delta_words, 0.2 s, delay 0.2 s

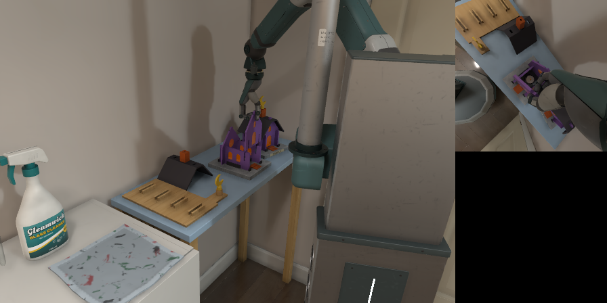R 126 392 1225, 56 78 -29, -71 63 33, 0, tips 18 61 116, 23 69 93, 5 72 100. Base. Camera 582, 1 40 92, 100 -2 0

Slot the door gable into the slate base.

R left 6 down 8 away 1 cw 2 open 1t500511493i500499500m500498501 B500500500
